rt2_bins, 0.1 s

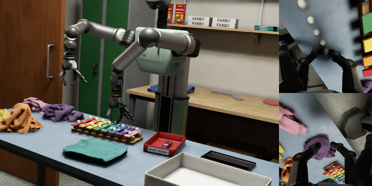R 448 -383 985, 0 0 -100, -90 43 0, 24, tips 0 -22 145, 23 102 129, 0 20 147, -23 102 129. L 400 4 826, -5 1 -100, 96 -26 -5, 12, tips 0 17 145, 23 -98 133, 0 -12 147, -23 -96 135. Base. Camera 1764 1395 1380, -73 -66 -19, -68 73 8

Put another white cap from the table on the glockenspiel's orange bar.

0 128 128 128 128 128 128 206 128 128 128 128 128 128 128 128 128 128 128 128 128 127 139 127 130 130 255 128 128 128 128 131 130 128 128 128 128 128 128 128 128 128
